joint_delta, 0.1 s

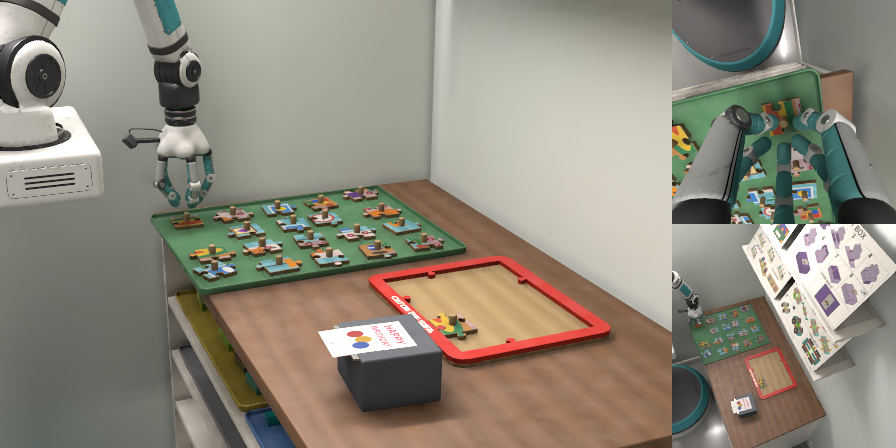R joints -37 25 133 0 22 14, 358 228 820, 0 0 -100, 92 40 0, 24, tips 0 -23 145, 25 -4 147, 8 16 146, -11 15 146, -25 -4 147. Torso joints 662. Base. Camera -17 -1566 1423, 34 88 -34, 93 -36 0

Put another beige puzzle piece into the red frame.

R500507498499496426501t500502500i498498499m501500501r499501500l503499500
